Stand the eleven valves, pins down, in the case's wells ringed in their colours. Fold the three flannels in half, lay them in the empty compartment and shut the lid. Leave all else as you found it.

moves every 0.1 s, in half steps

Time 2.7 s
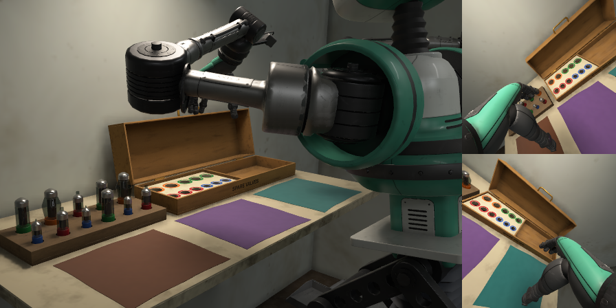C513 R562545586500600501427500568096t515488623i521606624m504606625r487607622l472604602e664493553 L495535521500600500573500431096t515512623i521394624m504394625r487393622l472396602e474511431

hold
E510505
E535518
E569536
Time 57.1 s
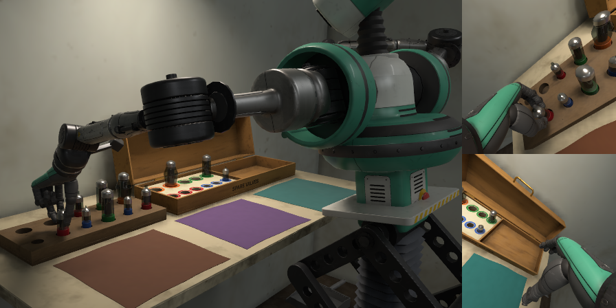C513 R557545625500600501427500568096t515488623i521606624m504606625r487607622l472604602e659493593 L412591490500600500577500436017t515471624i524439625m506439625r490459558l479460553e484523412

L500466500
L500456500r499499499l500499499
L500442500
L498422501
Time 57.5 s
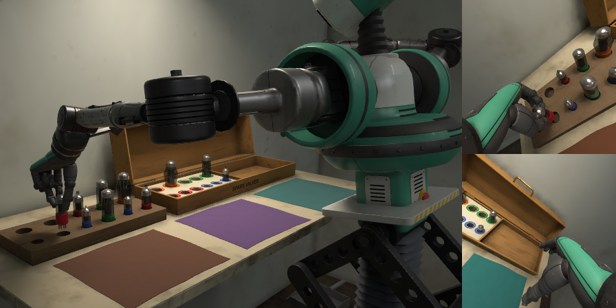C513 R557545625500600501427500568096t515488623i521606624m504606625r487607622l472604602e659493593 L412581490500600500577500436017t515471624i524439625m506439625r490458557l478459552e485521411

L507410512r500499499
L523410529
L541432552
L557464574
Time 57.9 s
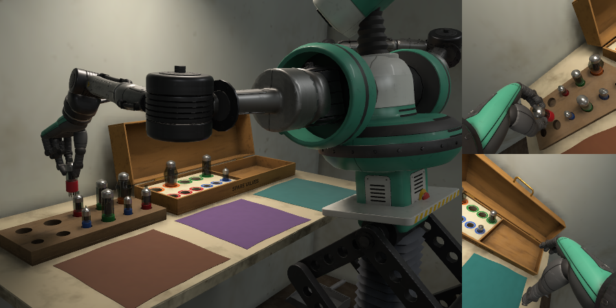C513 R557545625500600501427500568096t515488623i521606624m504606625r487607622l472604602e659493593 L418564498499600500577500436017t515471624i524439625m506439625r490458556l478458551e485520412

L567488587
L570498590e475502532
L570500590502500499500e471498540
L570498590e470502547
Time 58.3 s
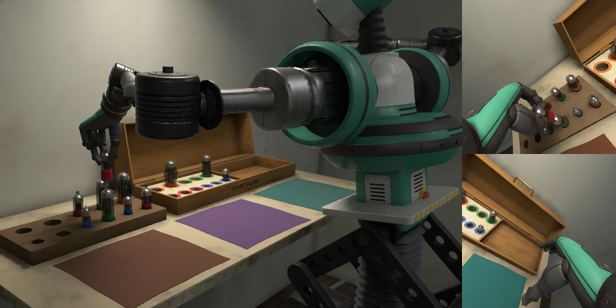C513 R557545625500600501427500568096t515488623i521606624m504606625r487607622l472604602e659492593 L433564516500600500577500436017t515471624i524439625m506439625r490458556l478458551e480520418

L570502588
L570500588
L570500590
L570498590
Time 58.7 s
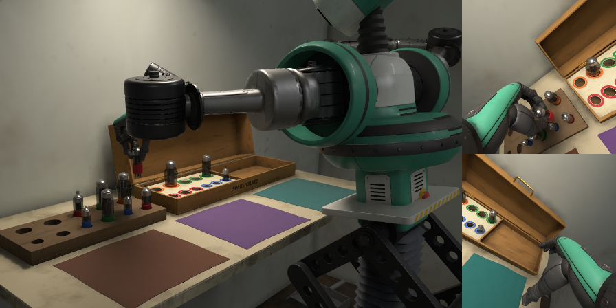C513 R557545625500600501427500568096t515488623i521606624m504606625r487607622l472604602e659492593 L447564535500600500577500436017t515471624i524439625m506439625r490458556l478458551e473523431

L570498590e472504583
L570500588e477500585
L570500588
L570498588502500499500
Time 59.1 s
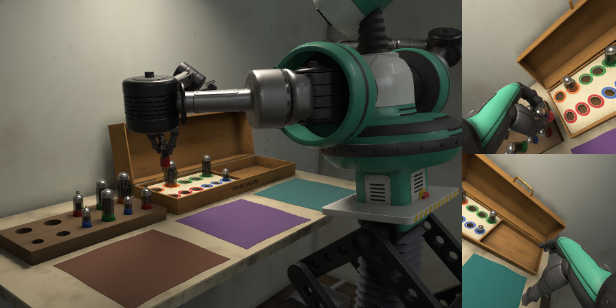C513 R557545625500600501427500568096t515488623i521606624m504606625r487607622l472604602e659492593 L460564551500600499577500436017t515471624i524439625m506439625r490458556l478458551e469524450

L571500587
L571500587e503500601
L565512581e509502594
L555534568e513512577
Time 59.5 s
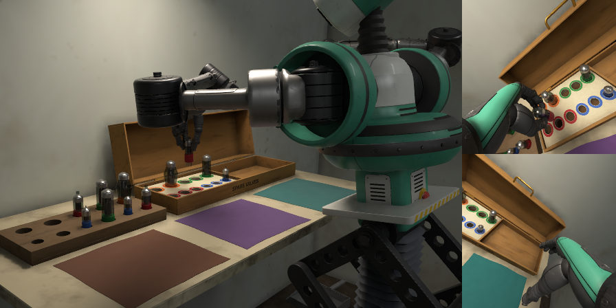C513 R557545625500600501427500568096t515488623i521606624m504606625r487607622l472604602e659492593 L475565569500600500577500436017t515471624i524439625m506439625r490458556l478458551e469524470

L538560545e512526549
L517572521e509530520
L503566503
L501548497
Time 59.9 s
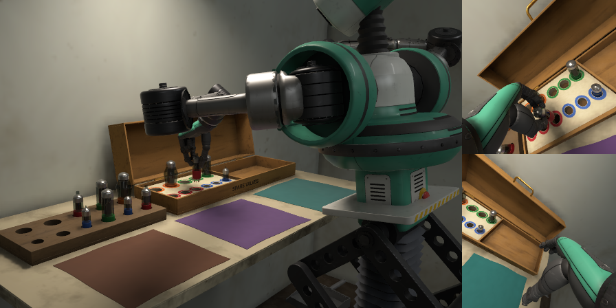C513 R557545625500600501427500568096t515488623i521606624m504606625r487607622l472604602e659492593 L480580575500600500577500436017t515471624i524439625m506439625r490458556l478458551e471530477

L499528498
hold
hold
hold
L500506500499500498500
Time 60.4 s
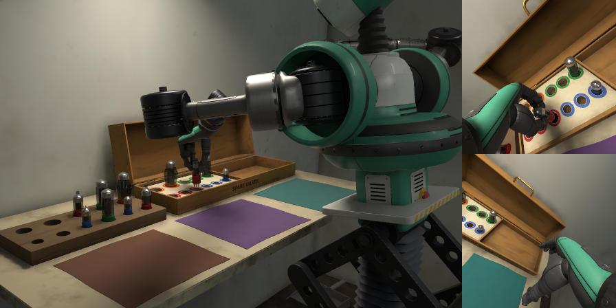C513 R557545625500600501427500568096t515488623i521606624m504606625r487607622l472604602e659492593 L480582575500600500577500436017t515471624i524439625m506439625r490458556l478458551e471532477

L498514501
L498516501
L500514500t502486496i498508497
L502514499
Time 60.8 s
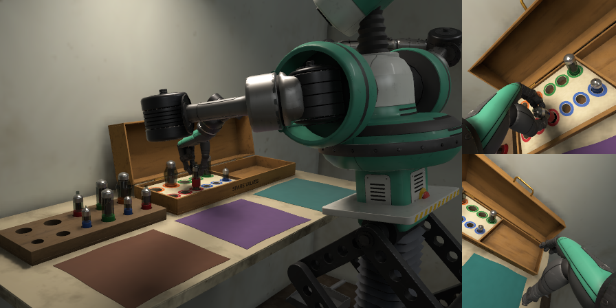C513 R557545625500600501427500568096t515488623i521606624m504606625r487607622l472604602e659492593 L480585575501600500577499436017t515471624i524439625m506439625r490458556l478458551e472533477

L502514499
L500514500
L500514500
L500514500
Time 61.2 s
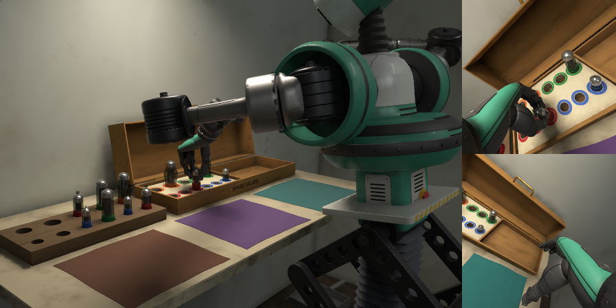C513 R557545625500600501427500568096t515488623i521606624m504606625r487607622l472604602e659492593 L480588575501600500577499436017t515471624i523439625m506439625r490458556l478459551e472535477

L500514500
L500514500
L502512499
hold
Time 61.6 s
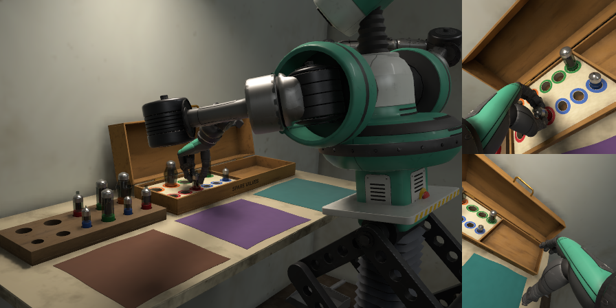C513 R557545625500600501427500568096t515488623i521606624m504606625r487607622l472604602e659492593 L480591575501600500577499436017t516471624i523439625m506439625r490458556l478458551e472536477

hold
L499500498
hold
hold
